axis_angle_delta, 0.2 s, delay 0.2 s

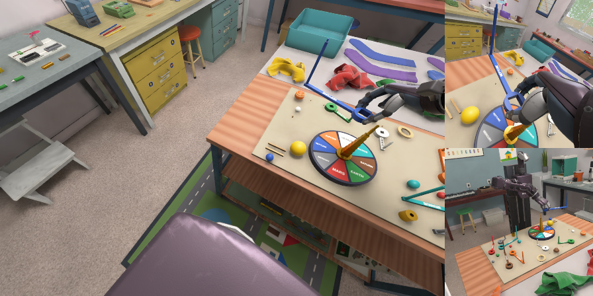R 568 -73 205, -13 29 -95, 91 42 0, 37, tips 13 14 104, 20 63 105, 6 63 105, -9 36 47, -18 35 43. Base. Camera 107 39 521, 43 32 -85, 59 -80 0

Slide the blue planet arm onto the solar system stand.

position: 1.0 -4.3 0.4; rotation: 0.01 0.01 1.00 16.3; gripper: 2.2; thumb: 0.2 3.4 -1.2; index: -0.2 -1.9 -0.5; middle: -0.1 -1.7 -0.6; ring: 0.0 0.0 0.0; little: 0.0 0.0 0.0
base: 0.0 0.0 0.0
